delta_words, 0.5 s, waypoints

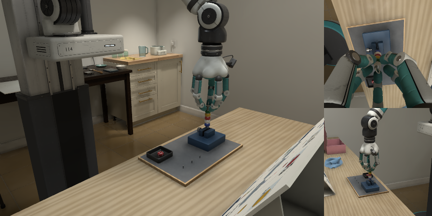R 138 231 687, 0 100 0, -30 0 -95, 22, tips 0 -19 146, 18 -5 147, 11 15 146, -11 15 147, -17 -6 147. Camera 368, -1 33 94, 100 2 0

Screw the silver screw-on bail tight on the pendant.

R away 1 ccw 61 open 1t500500500i500500500m500499500r500500500l500500500
